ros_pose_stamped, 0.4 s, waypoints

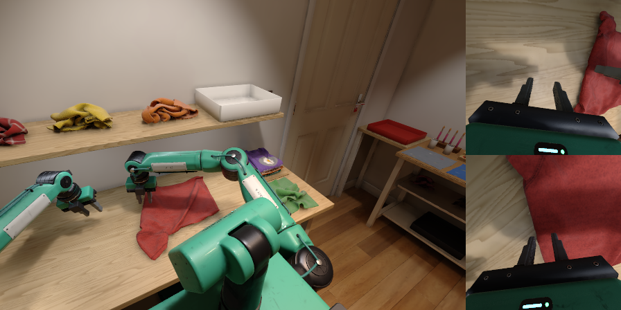R 705 20 55, 9 -5 -99, -43 -90 0, 31. L 713 212 82, 20 -34 -92, -30 -91 28, 40. Base. Camera -118 170 757, 70 -51 -51, -56 -83 7
right_pose: {position: {x: 0.7054, y: 0.0202, z: 0.0549}, orientation: {x: 0.974, y: -0.221, z: 0.049, w: 0.013}}
right_gripper: {position: 0.0309}
left_pose: {position: {x: 0.7131, y: 0.2124, z: 0.0815}, orientation: {x: 0.970, y: -0.134, z: 0.123, w: 0.160}}
left_gripper: {position: 0.0398}
base: {forward: 0.0000, left: 0.0000, turn_left: 0.000}

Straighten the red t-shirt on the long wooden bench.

right_pose: {position: {x: 0.7047, y: 0.0262, z: 0.0542}, orientation: {x: 0.976, y: -0.213, z: 0.049, w: 0.017}}
left_pose: {position: {x: 0.7119, y: 0.2151, z: 0.0813}, orientation: {x: 0.970, y: -0.147, z: 0.117, w: 0.157}}
base: {forward: 0.0000, left: 0.0002, turn_left: 0.000}
